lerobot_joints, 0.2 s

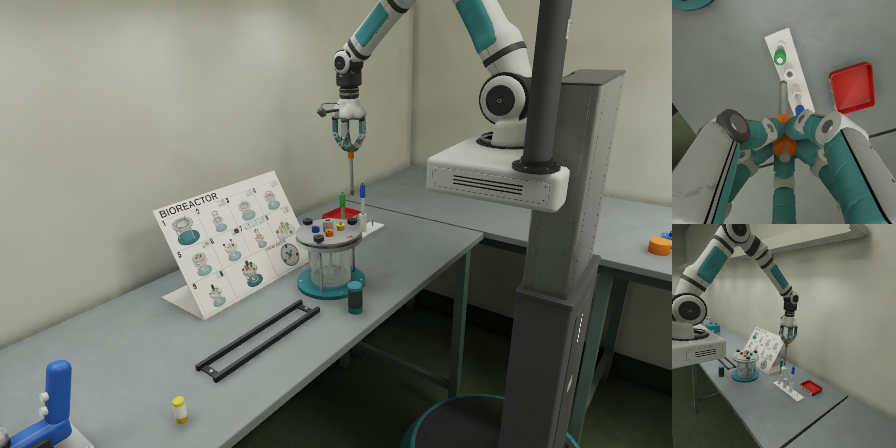R joints 6 23 108 0 48 70, 564 -52 323, 0 -1 -100, 25 -97 1, 13, tips 0 -14 146, 14 -5 146, 9 12 146, -9 12 146, -13 -5 146. Torso joints 859. Base. Camera -311 1147 673, 57 -73 -38, -79 -61 -4
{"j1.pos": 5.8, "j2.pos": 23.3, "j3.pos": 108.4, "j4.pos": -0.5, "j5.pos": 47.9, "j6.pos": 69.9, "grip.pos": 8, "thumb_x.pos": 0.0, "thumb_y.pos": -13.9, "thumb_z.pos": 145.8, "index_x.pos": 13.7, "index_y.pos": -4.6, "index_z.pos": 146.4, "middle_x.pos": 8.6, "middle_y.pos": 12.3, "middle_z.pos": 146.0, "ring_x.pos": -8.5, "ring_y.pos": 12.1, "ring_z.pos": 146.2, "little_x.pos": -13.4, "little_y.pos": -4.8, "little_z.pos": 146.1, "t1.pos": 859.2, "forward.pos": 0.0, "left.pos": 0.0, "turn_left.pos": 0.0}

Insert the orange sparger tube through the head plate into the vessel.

{"j1.pos": 2.2, "j2.pos": 18.0, "j3.pos": 110.5, "j4.pos": -0.5, "j5.pos": 51.3, "j6.pos": 74.4, "grip.pos": 0, "thumb_x.pos": 0.0, "thumb_y.pos": -2.1, "thumb_z.pos": 139.0, "index_x.pos": -3.8, "index_y.pos": 1.4, "index_z.pos": 134.8, "middle_x.pos": -2.1, "middle_y.pos": -2.4, "middle_z.pos": 134.9, "ring_x.pos": 2.4, "ring_y.pos": -2.7, "ring_z.pos": 135.0, "little_x.pos": 3.7, "little_y.pos": 1.3, "little_z.pos": 134.8, "t1.pos": 859.1, "forward.pos": -0.1, "left.pos": 0.1, "turn_left.pos": 0.0}
